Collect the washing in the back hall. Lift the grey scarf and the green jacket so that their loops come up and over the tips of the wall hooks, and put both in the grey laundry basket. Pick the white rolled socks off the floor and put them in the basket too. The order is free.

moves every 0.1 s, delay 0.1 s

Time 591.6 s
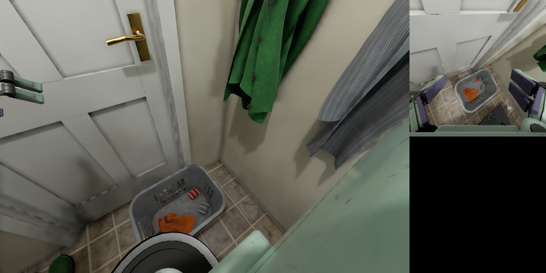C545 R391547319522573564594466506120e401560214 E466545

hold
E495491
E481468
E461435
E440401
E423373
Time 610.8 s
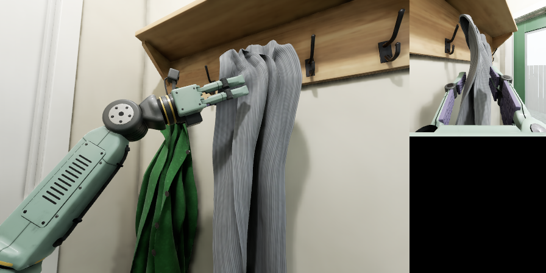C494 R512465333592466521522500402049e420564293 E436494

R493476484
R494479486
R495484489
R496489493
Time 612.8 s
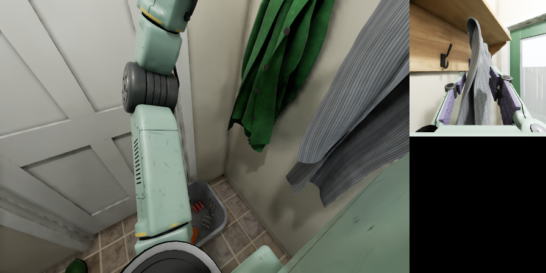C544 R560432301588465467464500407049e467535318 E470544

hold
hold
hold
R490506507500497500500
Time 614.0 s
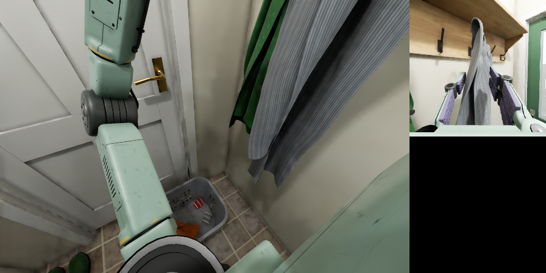C544 R535451321595469492491499400049e437553312 E470544

R461536525500489502500
R463539523500490503500
R463541521500491503500
R464542518500492503500
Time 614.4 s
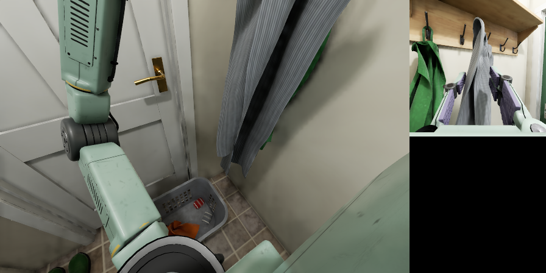C544 R519467331596472507507499400049e424567306 E470544

R466544516499492504500e480536484
R467545514500493504500e482538484
R468547512500494504500e485539483
R469548510500495504500
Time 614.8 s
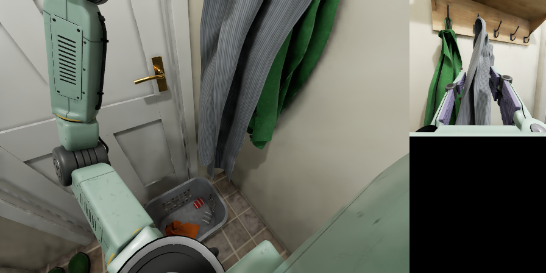C544 R504485338596476517517499401049e416583299 E470544

R470550508499495504500
R470549508499495504500
R470548507500495504500
R470550508500495504500
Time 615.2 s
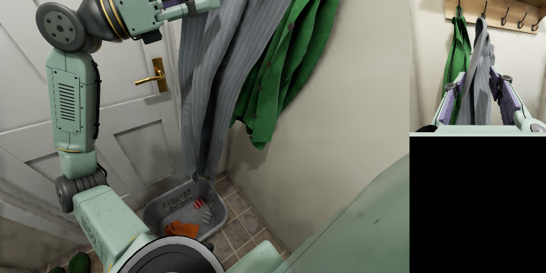C544 R493503341595480523524499403049e413596292 E470544

R471549508499496504500
R470550507499495504500
R470551507499495504500
R472551507499496505500
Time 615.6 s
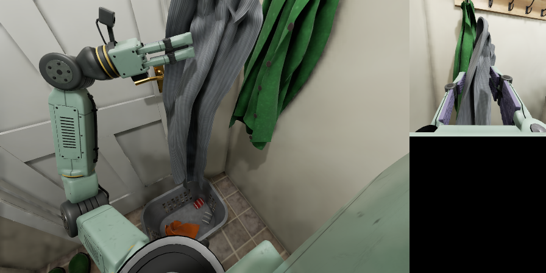C544 R479527344594486531532500405049e412616280 E470544

R475552507499497505500
R477554505499497505500
R480555504498498506500
R482557504497499507500
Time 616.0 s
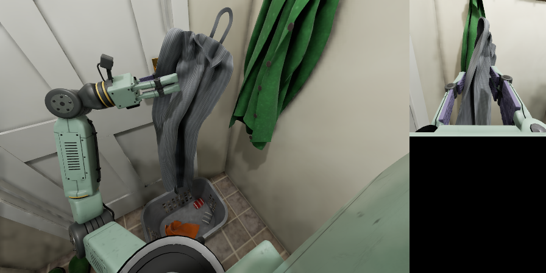C544 R469549347593492536536501407049e416629272 E470544

R485556504497500507500
R488557502496500507500
R491557501496501507500
R491557501496501508500
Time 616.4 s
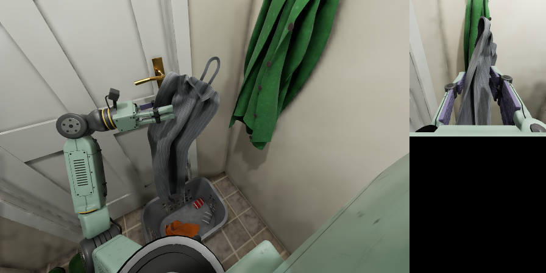C544 R463572348593502536536500407049e421639265 E470544

R491559502496501508500
R491559501495501508500
R492559501495502508500
R491559501496502508500
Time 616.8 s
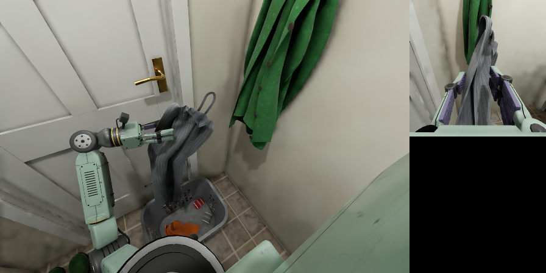C544 R459596348593513534535499406049e426646261 E470544

R492559501496501508500
R493558502496501508490
R495557502497503509500
R500555504499506510500
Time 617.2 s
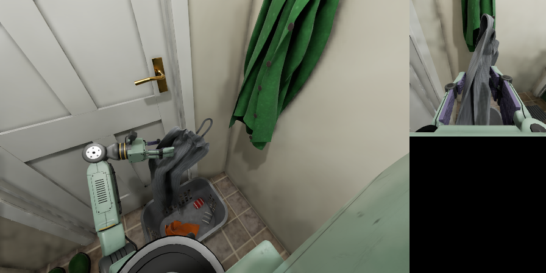C544 R456620349592524532533498406048e431651257 E470544

R508552506501508511500
R516547508504510512500
R520544509506512512500
R521542509507513512500
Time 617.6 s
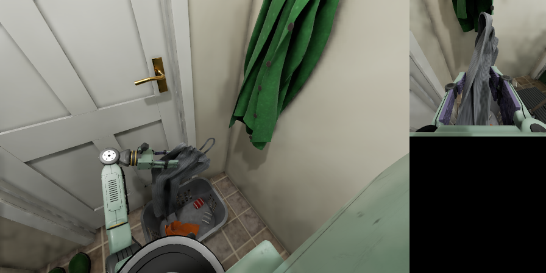C544 R459639351591535523523503403048e433652259 E470544

R521542509507513512500e494494510
R521541509507513512500e493492510
R521542509507514512500
R521541507507514511500
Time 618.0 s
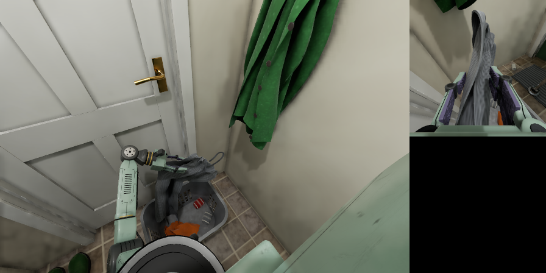C544 R469659356586550508500516401048e433649265 E470544

R520539505507515510500
R519534502507517508500
R519531499506518507500
R518528497506518506500
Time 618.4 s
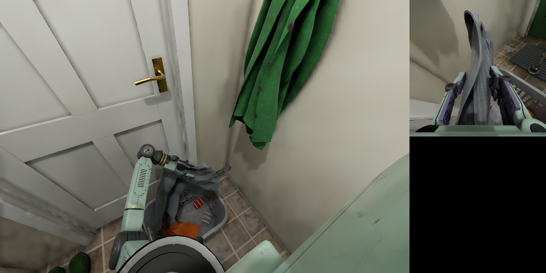C544 R477674357580559494475525406048e434648272 E470544

R517526496506518506500
R516526495506519506500
R516526495506519506500
R517526496506519505500
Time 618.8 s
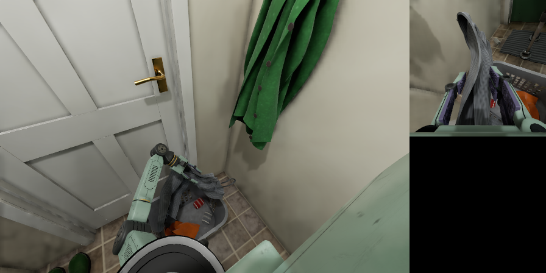C544 R484686355572567479450529419048e436646279 E470544

R517526496506519505500
R517526496506519505500
R516524496505518505500
R514521496505516505500
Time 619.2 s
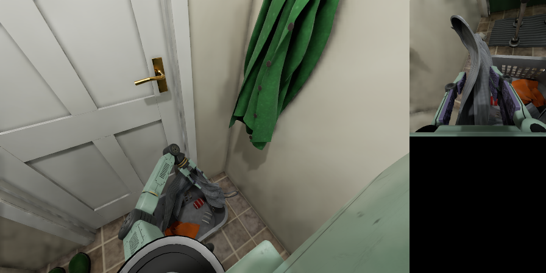C544 R491696354560573467428531437048e439644286 E470544

R509515498504511503500
R504508499503506502500
hold
hold
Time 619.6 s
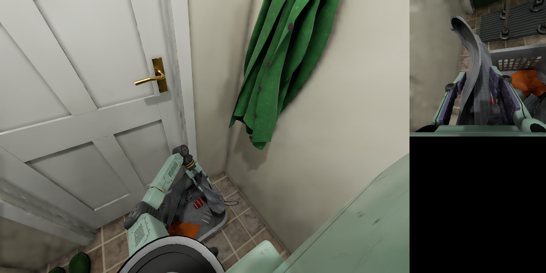C544 R495702353552577462419530449048e441643289 E470544

R500499500500500500500
R500500500500501500500
R499503499501505501500
R498506498501510503500
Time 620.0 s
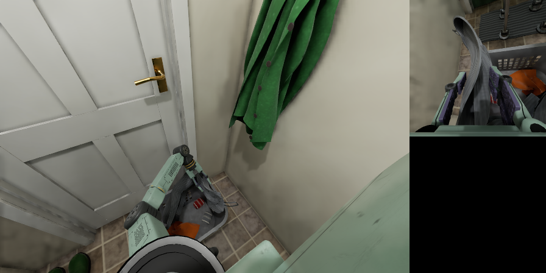C544 R495702353552577462419530450048e441643289 E470544

R497509496502515504500
R495512496503518506500
R494513496504519506500e507494513
R494513496504521506500e508495513
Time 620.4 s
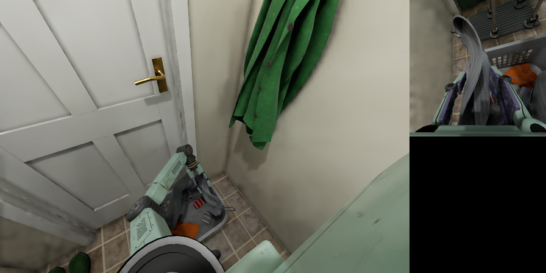C544 R494706351539580454409526468047e444640295 E470544

R495512497504521506500
R495512498505521506500e504489515
R495513497505521506500e502486515
R495513497504521505500e503488513
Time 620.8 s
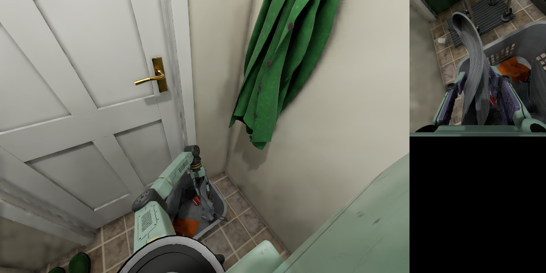C544 R492711349520584449402519494047e446636300 E470544

R495514496503521505500
R494515496504521505500
R493516495505522506500
R492517495505522506500
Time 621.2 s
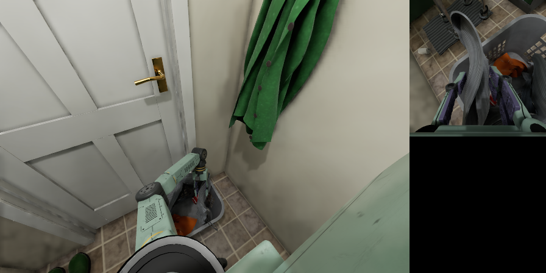C544 R490716347503586448403514518047e448635303 E470544

R491520494504522505500e503494507
R490522493504522505500e501494506
R489526491504521505500
R487528489504519504500
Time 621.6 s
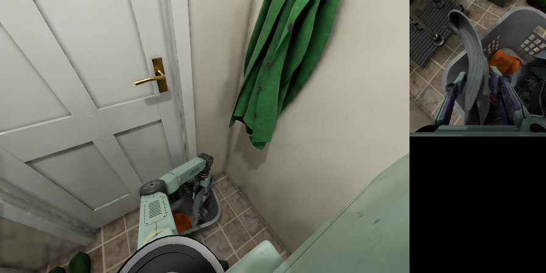C544 R486725343480587455412504548047e450633306 E470544

R486529487504515503500
R486531485503513502500
R486531484503510502500e498500499
R486529485502509502500e500495504
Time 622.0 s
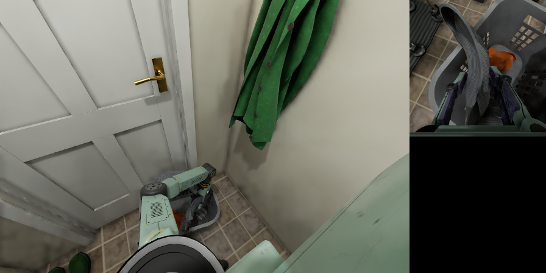C544 R481737338468587463423499564047e449635304 E470544

R485529485502509503500e502496505
R486530485502508503500e504500503
R486529485503508502500e504502501
R486529484502508502500e505504499
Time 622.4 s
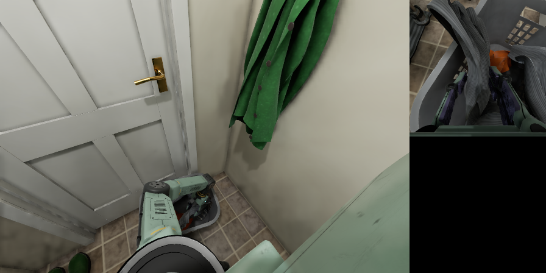C544 R475749331460587470432495573047e451634305 E470544

R487528484502509502500e506506498
R488528485502508502500e507508497
R490523488502507501500e506507496
R492517491501505500490
